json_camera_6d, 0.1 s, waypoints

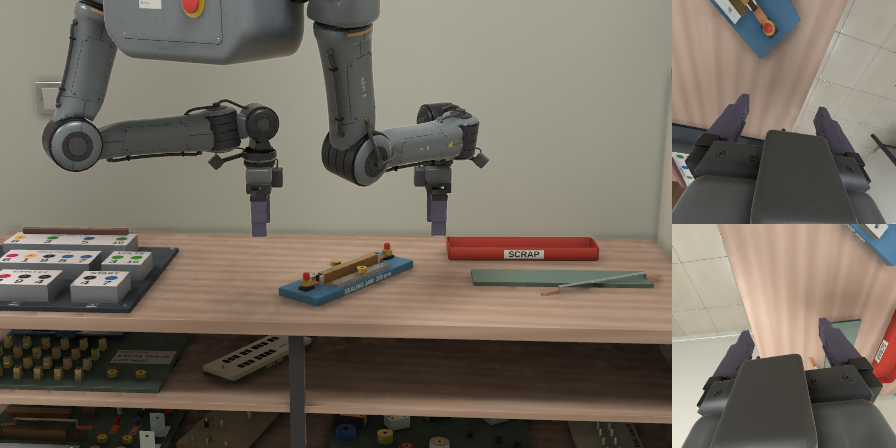R 203 -3 2005, 1 96 27, 0 -27 96, 94. L -152 -1 2007, 1 96 27, 0 27 -96, 94. Base. Camera 713, -1 -96 -27
{"right": {"position": [0.203, -0.003, 2.005], "rotation": [-1.000, 0.009, 0.007, 0.004, -0.269, 0.963], "gripper": 0.094}, "left": {"position": [-0.152, -0.001, 2.007], "rotation": [1.000, -0.005, -0.005, -0.003, 0.267, -0.964], "gripper": 0.094}, "base": [0.000, 0.000, 0.000]}

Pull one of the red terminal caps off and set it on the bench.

{"right": {"position": [0.203, -0.004, 2.006], "rotation": [-1.000, 0.011, 0.013, 0.010, -0.268, 0.963], "gripper": 0.094}, "left": {"position": [-0.152, -0.001, 2.008], "rotation": [1.000, -0.012, 0.005, 0.008, 0.264, -0.964], "gripper": 0.094}, "base": [0.022, -0.041, 0.130]}
